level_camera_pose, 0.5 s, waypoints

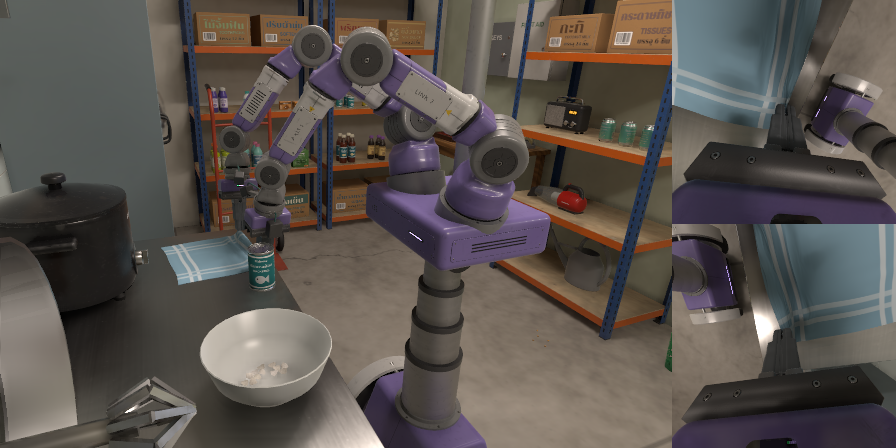R -246 445 1130, 4 98 -20, -90 -5 -43, 1. L -164 464 982, -15 98 14, 83 5 55, 2. Camera 480, 1 36 93, 100 -2 0
R438611532504598480410495457001 L459616496485598514583505555002

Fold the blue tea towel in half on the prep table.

R438599532501598479410492457000 L459604496482598512583509555000
